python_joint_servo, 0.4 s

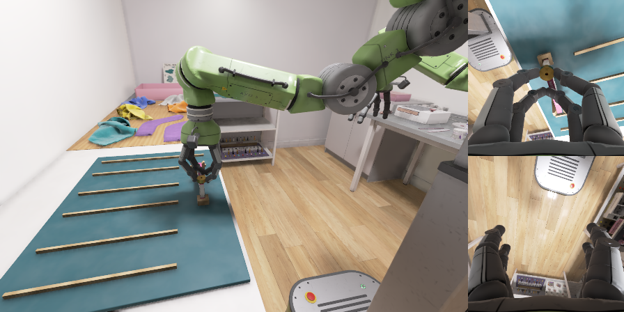R joints -26 -44 72 89 112 158 32, 332 -70 171, 0 0 -100, -28 96 0, 126, tips 18 -74 147, 18 74 147, -18 74 147, -18 -74 147. L joints 77 -27 63 65 135 127 -49, 164 548 84, 0 0 -100, 30 95 0, 16, tips 20 17 145, 18 -16 146, -18 -4 146, -18 6 145. Torso joints 787. Base. Camera -318 566 370, 88 -18 -44, -19 -98 2
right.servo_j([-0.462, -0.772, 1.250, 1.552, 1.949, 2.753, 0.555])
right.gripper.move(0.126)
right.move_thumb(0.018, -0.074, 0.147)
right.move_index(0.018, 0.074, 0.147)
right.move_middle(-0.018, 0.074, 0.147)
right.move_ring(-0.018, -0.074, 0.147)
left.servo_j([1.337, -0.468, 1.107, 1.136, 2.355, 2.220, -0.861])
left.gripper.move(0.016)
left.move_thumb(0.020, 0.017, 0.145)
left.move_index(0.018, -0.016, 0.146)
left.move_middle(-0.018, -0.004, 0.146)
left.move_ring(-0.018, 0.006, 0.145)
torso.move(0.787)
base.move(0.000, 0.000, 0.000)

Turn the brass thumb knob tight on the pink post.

left.servo_j([1.337, -0.469, 1.109, 1.134, 2.354, 2.221, -0.868])
left.gripper.move(0.021)
left.move_thumb(0.019, 0.020, 0.146)
left.move_index(0.018, -0.018, 0.146)
left.move_middle(-0.018, -0.007, 0.146)
left.move_ring(-0.018, 0.008, 0.146)
